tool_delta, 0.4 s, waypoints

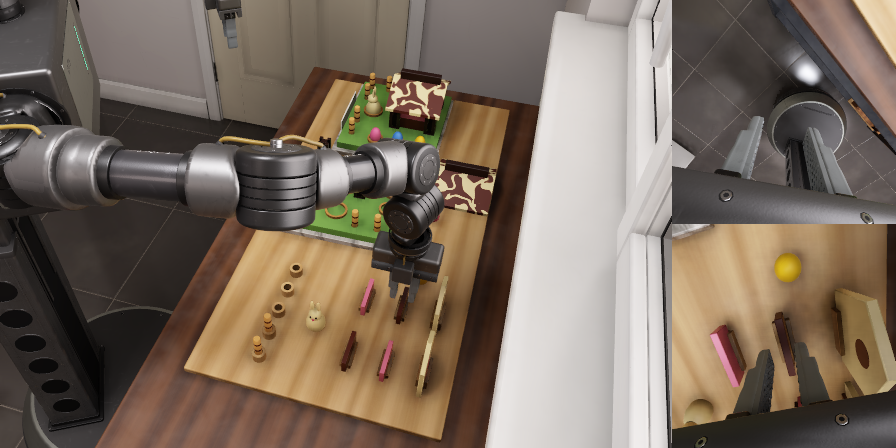R 120 943 728, 0 100 0, 96 0 -29, 22. L -229 796 1318, 0 100 0, 29 0 -96, 40. Camera 1006, 0 73 69, 100 0 0

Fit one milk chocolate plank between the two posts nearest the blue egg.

R498502521 L500500500
